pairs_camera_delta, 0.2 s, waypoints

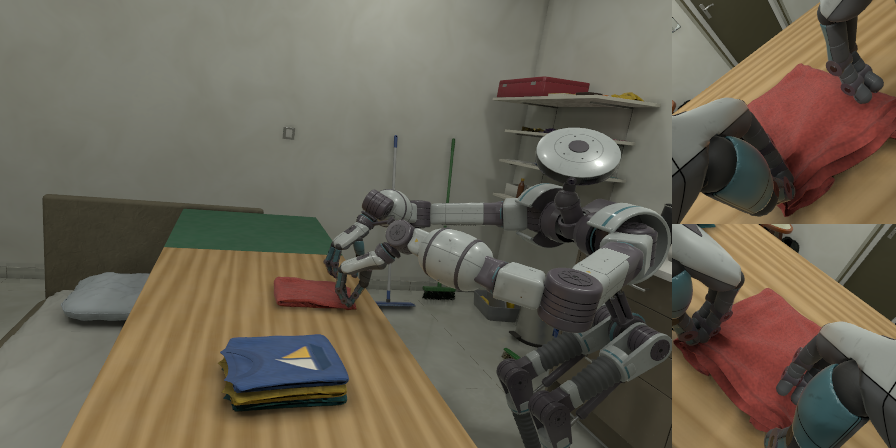R 33 162 1524, -4 98 19, -92 3 -39, 41, tips 21 27 153, 30 89 155, 6 88 155. L 43 225 1378, -15 95 26, 99 16 1, 0, tips 22 -56 152, 26 -68 154, 6 -61 153. Base. Camera 551, 11 -97 -22

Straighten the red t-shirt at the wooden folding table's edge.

R: position x=+0 y=+4 z=+1 grip=+1 thumb thumb_x=-1 thumb_y=+0 thumb_z=+0 index index_x=+0 index_y=+0 index_z=+0 middle middle_x=+0 middle_y=+0 middle_z=+0 | L: position x=+3 y=-2 z=+0 rotation rx=+0.1 ry=+0.2 rz=-0.9 thumb thumb_x=+1 thumb_y=+6 thumb_z=-2 index index_x=+4 index_y=-3 index_z=-2 middle middle_x=+0 middle_y=-12 middle_z=+0 | base forward=+0 left=+0 turn_left=+0.0
